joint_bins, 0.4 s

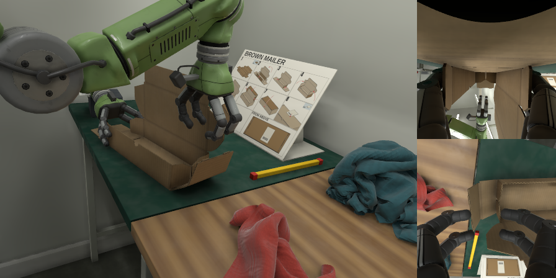R joints 5 -18 67 68 121 152 23, 483 -212 148, 6 7 -100, -2 100 7, 42, tips 18 -30 131, 18 28 131, -18 28 131, -18 -28 130. L joints 21 9 17 53 106 -128 -153, 485 123 28, 2 -90 -44, 100 2 0, 117, tips 18 67 149, 18 -65 149, -18 -64 149, -18 66 149. Torso joints 745. Base. Camera 77 -632 371, 65 66 -38, 73 -67 9

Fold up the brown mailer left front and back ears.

186 166 117 69 172 129 86 72 128 129 128 128 127 128 128 127 128 128 129 128 128 129 124 131 129 127 129 248 128 133 127 128 123 127 128 123 127 128 134 126 128 128 128 128
